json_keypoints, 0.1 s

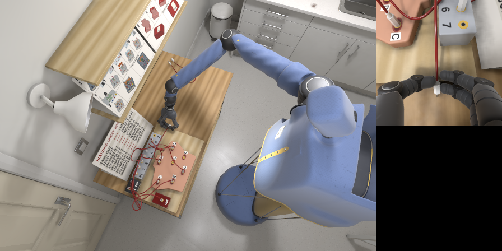R 766 -98 839, -3 43 -90, 99 -9 -7, 7, tips 0 -19 158, 15 10 160, -15 12 161. Base. Camera 389 439 2438, 14 -35 -93, -93 -37 0
{"arm": {"points": [769.0, -149.9, 946.8, 752.2, -97.0, 839.6, 779.1, -99.3, 837.7], "thumb": [0.0, -18.6, 157.9], "index": [15.2, 9.8, 160.4], "middle": [-15.2, 12.0, 160.7]}, "base": [0.0, 0.0, 0.000]}

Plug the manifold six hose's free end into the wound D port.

{"arm": {"points": [769.7, -148.9, 944.5, 756.6, -96.1, 837.1, 776.7, -97.9, 835.7], "thumb": [0.0, -13.6, 155.9], "index": [15.2, 6.8, 157.4], "middle": [-15.2, 7.0, 157.7]}}
